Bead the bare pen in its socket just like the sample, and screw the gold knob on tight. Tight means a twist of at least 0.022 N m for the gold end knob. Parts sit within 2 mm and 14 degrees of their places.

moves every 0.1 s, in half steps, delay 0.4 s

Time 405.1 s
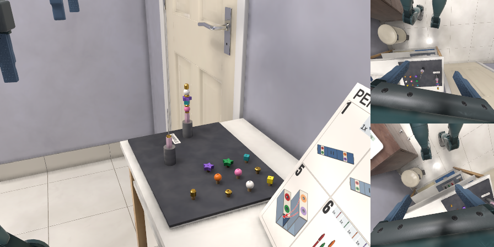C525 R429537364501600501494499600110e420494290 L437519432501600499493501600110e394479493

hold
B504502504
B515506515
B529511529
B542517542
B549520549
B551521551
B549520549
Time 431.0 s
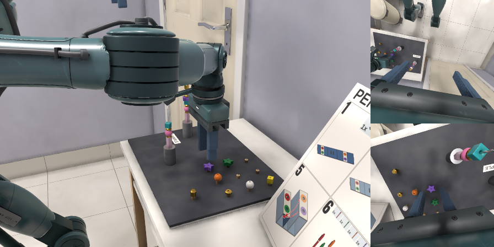C525 R508594416499600500465500594037e484524348 L455519474501600500468501595110e399479523

hold
R500500500
hold
R500500500500500500483
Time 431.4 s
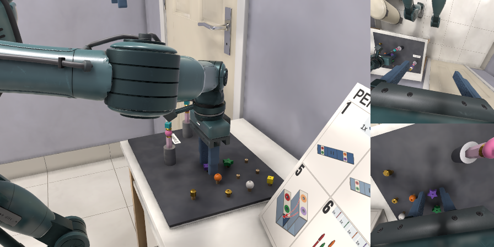C525 R509603415500600500465500594037e484528348 L455519474501600500468501595110e399479523

hold
hold
hold
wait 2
R500492500
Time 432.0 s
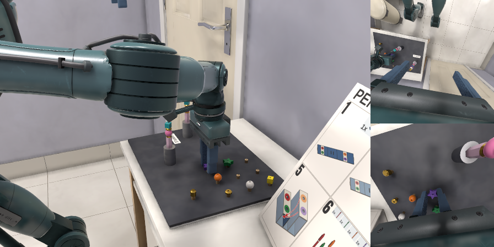C525 R509603415500600500465500594024e484528348 L455519474501600500468501595110e399479523

R500480500
R499458502
R494434504
R488418507
R479408512
R472406515e499448506
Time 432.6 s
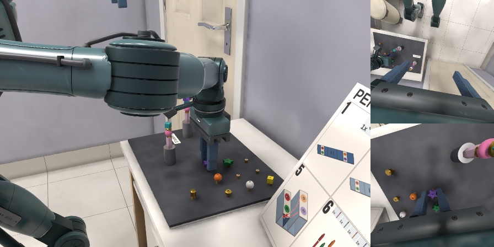C525 R509600415500600500465500594024e484527348 L455519474501600500468501595110e399479523

R466408519
R455420525
R441444534
R439468534
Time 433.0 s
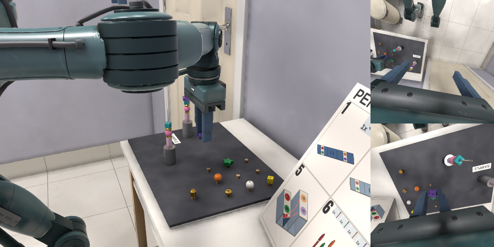C525 R506584417500600500465500594024e484519346 L455519474501600500468501595110e399479523

R451488527
R470498516
R488502507
hold
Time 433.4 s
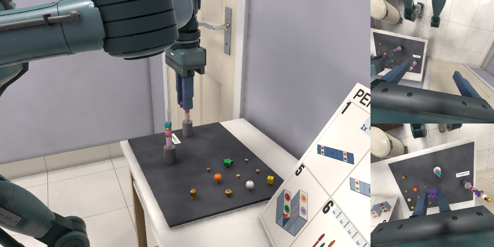C525 R494566424500600500465500594024e483510349 L455519474501600500468501595110e399479523

hold
R495506497
R487510494
R487512494
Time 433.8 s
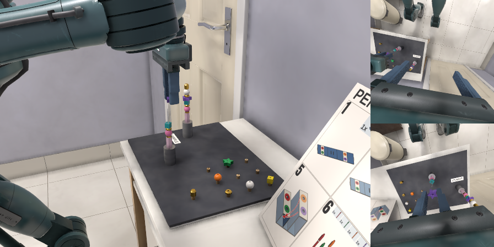C525 R489565427500600500465500594024e483509352 L455519474501600500468501595110e399479523

R492514498
R496514500
R498516499
R501526498
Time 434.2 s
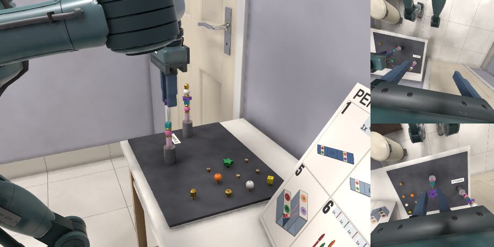C525 R487567426500600500465500594024e483509352 L455519474501600500468501595110e399479523

R500536500
R500536500
R500530500
R500518500
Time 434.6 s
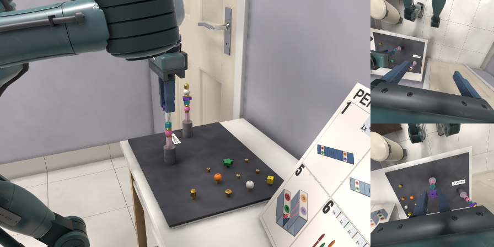C525 R486570426500600500465500594024e483511351 L455519474501600500468501595110e399479523

R500506500
hold
hold
R500500500500500500513
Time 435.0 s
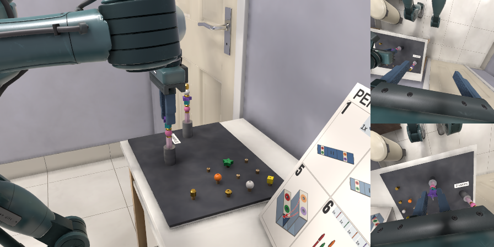C525 R486577426500600500465500594024e484515352 L455519474501600500468501595110e399479523

hold
hold
hold
R505496503
R519488507
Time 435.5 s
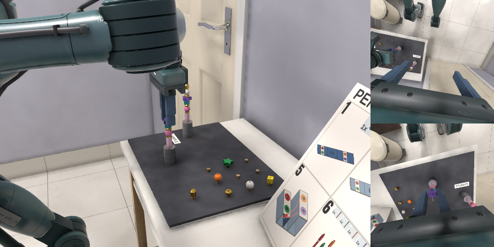C525 R486578426500600500465500594029e484515352 L455519474501600500468501595110e399479523

R536486509
R552490508
R558502486
R557522448e498506459
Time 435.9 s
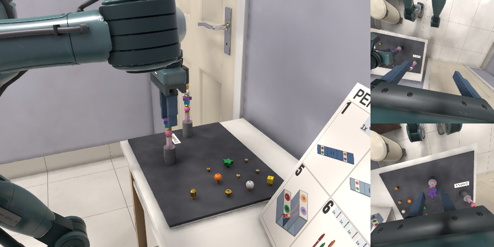C525 R487577426500600500465500594037e484515352 L455519474501600500468501595110e399479523

R552536421
R551540414
R551540414
R551540414
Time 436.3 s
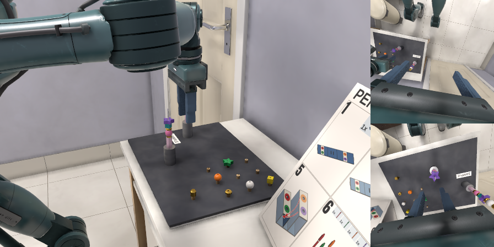C525 R498576424500600500465500593037e484515353 L455519475501600500468501595110e399479523

R546544420
R539548434
R527552453
R514552476
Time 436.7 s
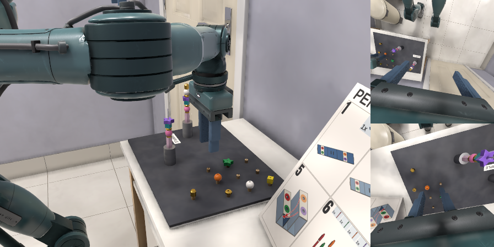C525 R510585405500600501465499594037e482518339 L455519475501600500468501595110e399479523

R505546494
R500538500
R500524500
R500510500
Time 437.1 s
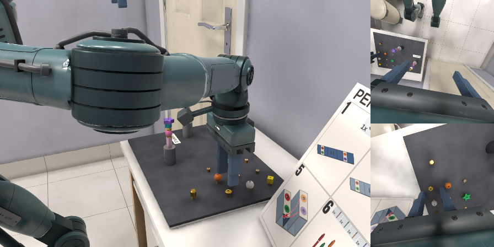C525 R517595393500600500465499594037e480524330 L455519474501600500468501595110e399479523

hold
hold
R500500500500500500473
hold
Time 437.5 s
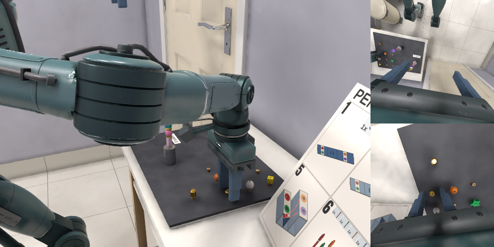C525 R518603392500600500465500594037e480527331 L455519474501600500468501595110e399479523

hold
hold
hold
hold
R500492500
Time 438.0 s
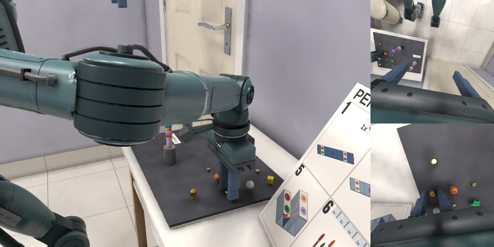C525 R518603392500600500465500594023e480528331 L455519474501600500468501595110e399479523

R500478500500500500497
R496456505500500500497e500472496
R488432516500500500497
R473422532500502500497
R458426549500500500497
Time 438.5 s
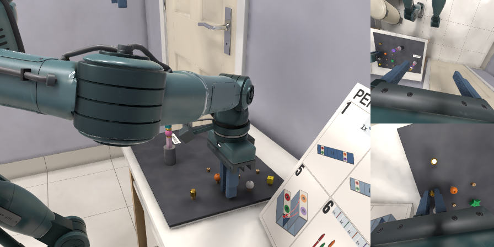C525 R518603392500600500465500594013e480527331 L455519474501600500468501595110e399479523

R450430556500500500497
R447430559499500502497
R446434560499500502497
R445436562500500500497
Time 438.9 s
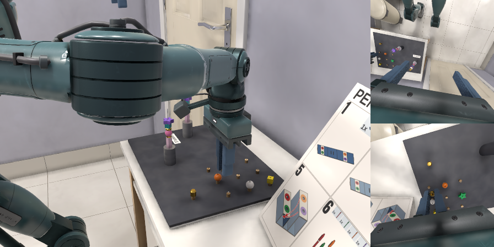C525 R514589396500600501465500594013e480521331 L455519474501600500468501595110e399479523

R444446564500500500497
R440462568500500500497e505472554
R443480561500500500497
R457494546500500500497
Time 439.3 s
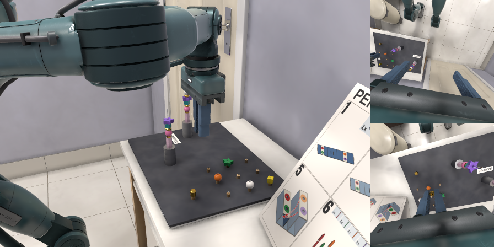C525 R503574409500600500465500594013e482514337 L455519474501600500468501595110e399479523

R475502528502500501497
R490502511502500501497
R499500502500500500497
R500500500500500500497
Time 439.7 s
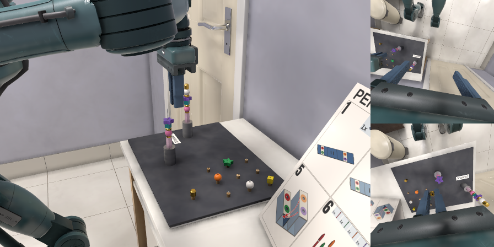C525 R492566421500600500465500594013e483508349 L455519474501600500468501595110e399479523

R500500500500500500497
R498504499500500500497
R495512496500500500497
R495516496499500502497
